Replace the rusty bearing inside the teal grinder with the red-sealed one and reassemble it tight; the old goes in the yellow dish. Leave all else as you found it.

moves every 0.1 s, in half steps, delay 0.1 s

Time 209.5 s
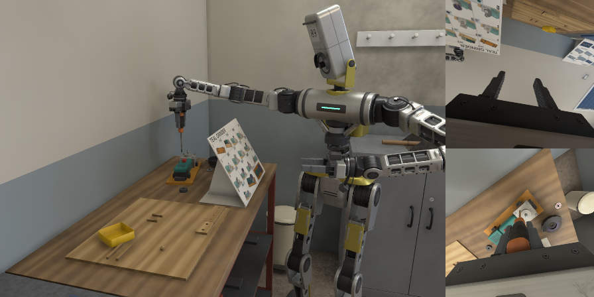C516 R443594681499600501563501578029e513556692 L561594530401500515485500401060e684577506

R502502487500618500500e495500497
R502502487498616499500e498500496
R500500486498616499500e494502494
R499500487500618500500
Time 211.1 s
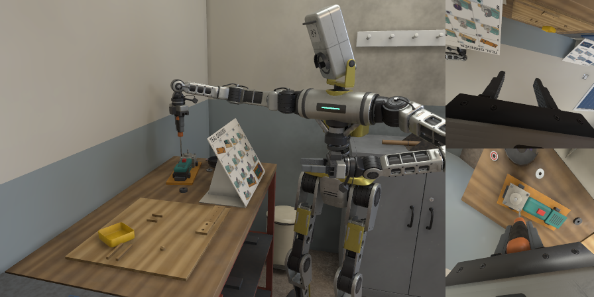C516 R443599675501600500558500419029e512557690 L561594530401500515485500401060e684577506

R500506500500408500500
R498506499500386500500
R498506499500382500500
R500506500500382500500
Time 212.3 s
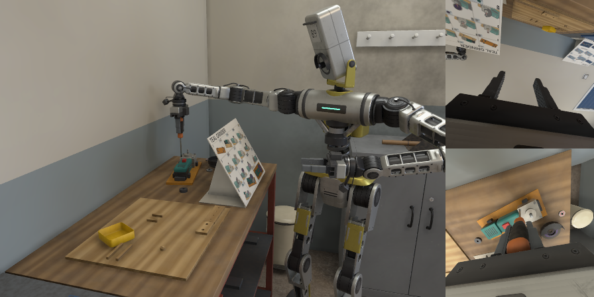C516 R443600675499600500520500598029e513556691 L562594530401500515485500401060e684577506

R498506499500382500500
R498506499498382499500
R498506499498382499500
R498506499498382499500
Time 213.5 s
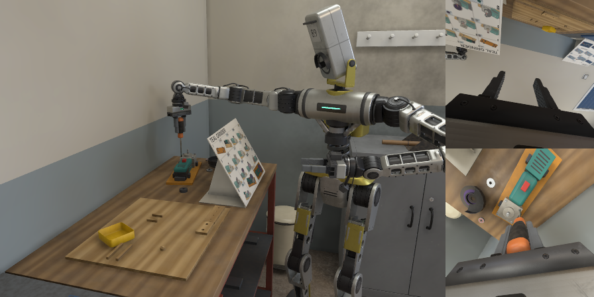C516 R443600675500600500434500425029e512556691 L562594530401500515485500401060e684577506

R498506499498474499500
hold
hold
R500496500
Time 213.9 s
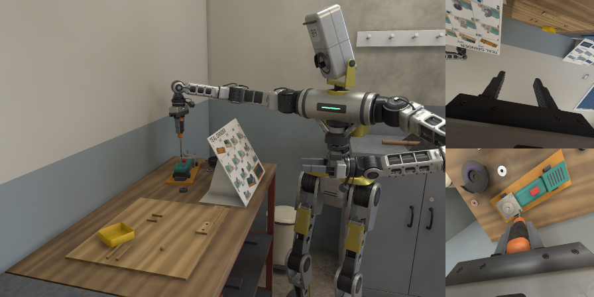C516 R443600675501600500461500408029e512556691 L562594530401500515485500401060e684577506

R500488500500508500500
R500486500500548500500
R501492498500592500500
R498498499500614500500
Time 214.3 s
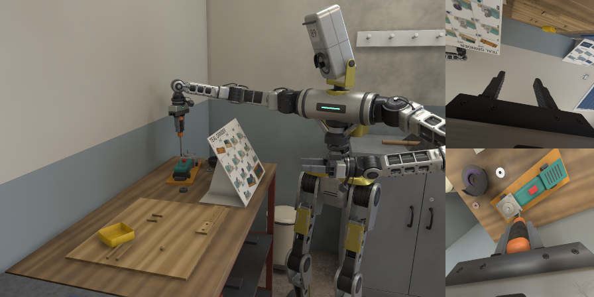C516 R443598675501600500440500420029e512556690 L561594530401500515485500401060e684577506

R498500499500618500500
R500500500500618500500e501504503
R500500500500616500500
R500500500500616500500
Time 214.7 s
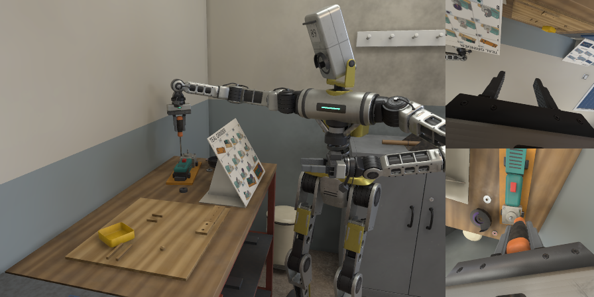C516 R443598675501600499401500484029e512556690 L561594530401500515485500401060e684577506

R500500500500618500500
R500500500500618500500
R500500500500616500500
R500498500500616500500e501504503
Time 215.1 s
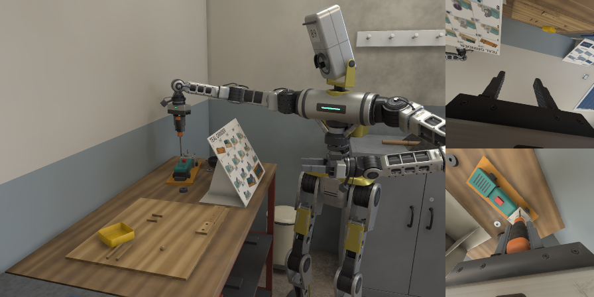C516 R443598675500600499424501566029e512556691 L561594530401500515485500401060e684577506

R500498500500618500500
R500500500500618500500
R502500501501618498500
R502500501500618500500
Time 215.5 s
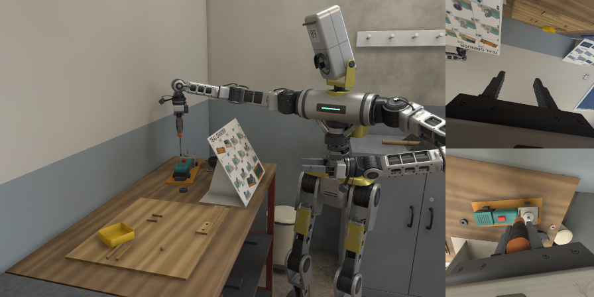C516 R443598675499600499502501600029e512556691 L561594530401500515485500401060e684577506

R500500500500618500500
R500500500500616500500
R500500500501616498500
R500500500501618498500e496508495 Le499500502
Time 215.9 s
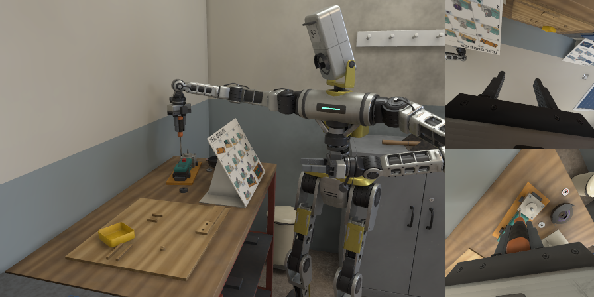C516 R443598675499600500578501563029e513556691 L561594530401500515485500401060e684577506

R500500500500618500500
R498498499500618500500
R502502501500610500500
R501508498500568500500
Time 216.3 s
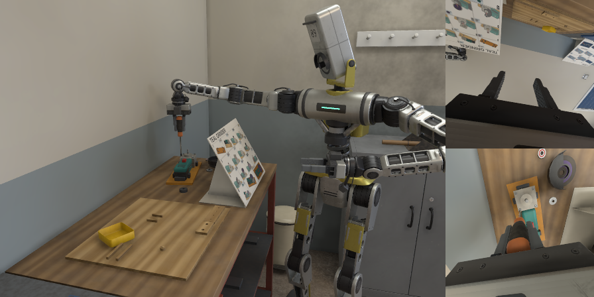C516 R443598675500600501595500470029e512557690 L561594530401500515485500401060e684577506

R500516500500516500500
R500512500500456500500
R500506500500408500500
R500506500500386500500
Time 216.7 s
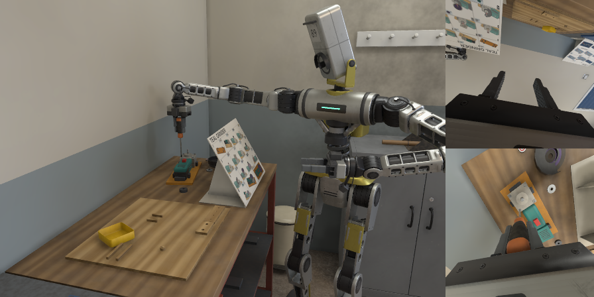C516 R443600675500600501594500465029e512557691 L562594530401500515485500401060e684577506

R497506501500382500500
R497506501500380500500
R498506499500380500500
R498506499500380500500e502506504
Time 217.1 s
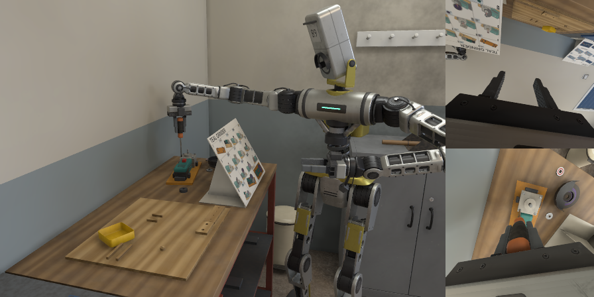C516 R443599675500600501583500556029e513556691 L562594530401500515485500401060e684577506

R498506499500380500500 Le498496499
R498504499498380499500
R498504499498380499500e501500503
R498504499500380500500
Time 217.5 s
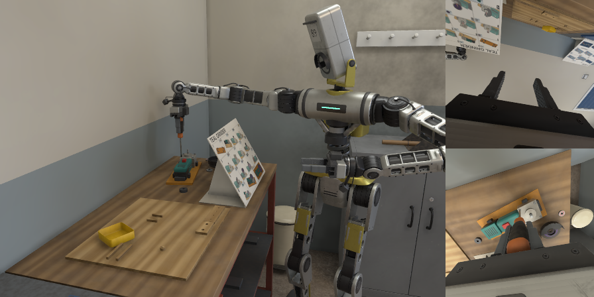C516 R443599675500600500520500598029e513556691 L561594530401499515485500401060e684577506

R498504499500380500500
R500504500497380501500
R500504500497380501500
R498504499500380500500
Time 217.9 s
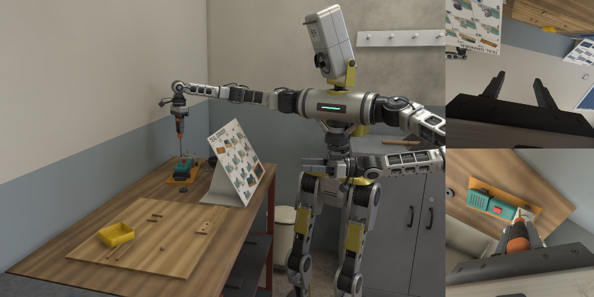C516 R443599676500600500438500578029e513556691 L561594530401500515485500401060e684577506

R499504497500380500500e496504499
R498504499498380499500
R498504499498380499500
R501504498500380500500
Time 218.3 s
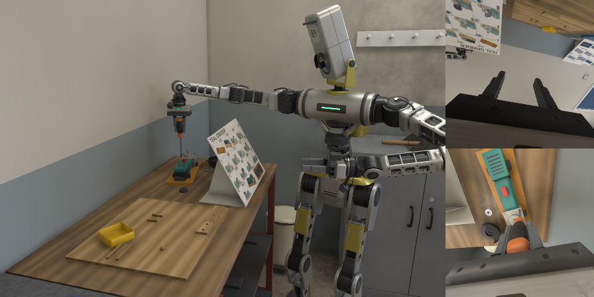C516 R443599676500600499400500491029e512556691 L561594530401500515485500401060e684577506

R501504498500380500500
R500504500498380499500
R498504499498390499500
R498504499500430500500
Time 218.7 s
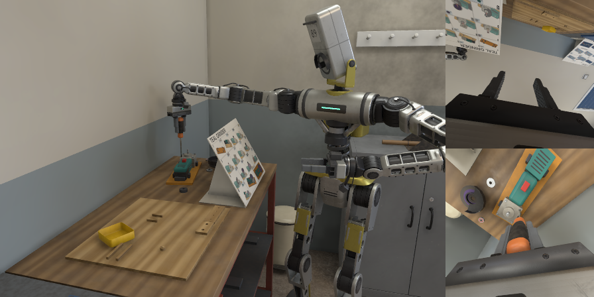C516 R443599676500600500442500418029e512556691 L561594530401500515485500401060e684577506

R498504499500472500500
hold
hold
R500496500
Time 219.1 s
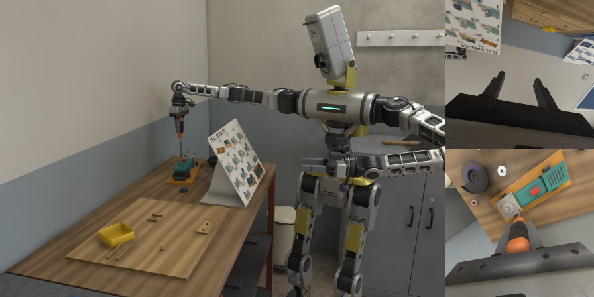C516 R443599675501600500460500408029e512556691 L561594530401500515485500401060e684577506

R500488500500506500500
R501488498500548500500
R501494498500592500500
R500498500500612500500
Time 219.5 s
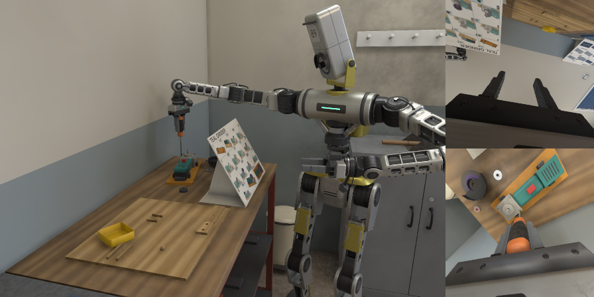C516 R443598675501600500432500427029e512556691 L561594530401500515485500401060e684577506

R500500500500616500500
R500500500500618500500
R500498500500618500500
R500498500500618500500
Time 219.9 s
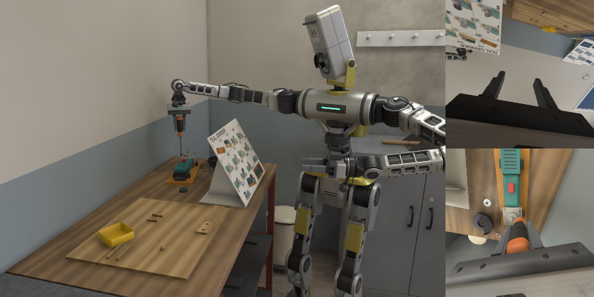C516 R443598675500600499400500506029e512555691 L561594530401500515485500401060e684577506

R500500500500616500500
R500500500500616500500
R500500500500618500500e499504502
R500500500500618500500
